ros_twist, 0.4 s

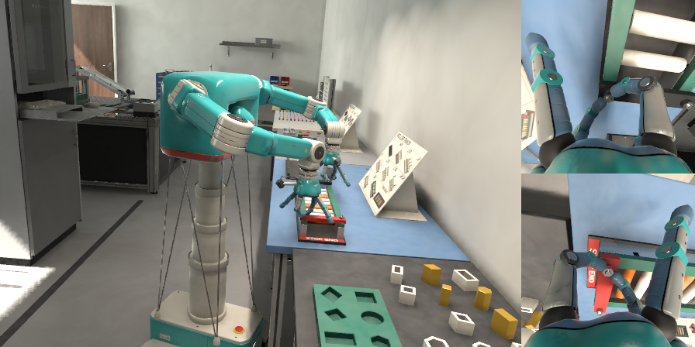R 448 -242 76, 1 1 -100, 34 94 1, 13, tips 0 -13 111, 92 0 112, 0 13 111, -93 0 111. L 445 184 77, 0 0 -100, -35 -94 0, 14, tips 0 14 111, 91 0 113, 0 -13 111, -93 0 112. Base. Camera 696 -1468 559, -30 91 -27, 94 33 6

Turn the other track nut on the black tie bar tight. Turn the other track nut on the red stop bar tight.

right_twist: {linear: {x: -0.002, y: -0.002, z: 0.000}, angular: {x: 0.00, y: 0.00, z: -0.94}}
right_gripper: {position: 0.000}
right_thumb: {thumb_x: 0.000, thumb_y: 0.026, thumb_z: -0.017}
right_index: {index_x: -0.014, index_y: 0.000, index_z: 0.012}
right_middle: {middle_x: 0.000, middle_y: -0.034, middle_z: -0.022}
right_ring: {ring_x: 0.017, ring_y: 0.000, ring_z: 0.014}
left_twist: {linear: {x: -0.001, y: 0.001, z: -0.001}, angular: {x: -0.01, y: -0.01, z: -0.95}}
left_gripper: {position: 0.000}
left_thumb: {thumb_x: 0.000, thumb_y: -0.026, thumb_z: -0.015}
left_index: {index_x: -0.013, index_y: 0.000, index_z: 0.012}
left_middle: {middle_x: 0.000, middle_y: 0.036, middle_z: -0.024}
left_ring: {ring_x: 0.012, ring_y: 0.000, ring_z: 0.009}
cmd_vel: {linear: {x: 0.000, y: 0.000}, angular: {z: 0.000}}
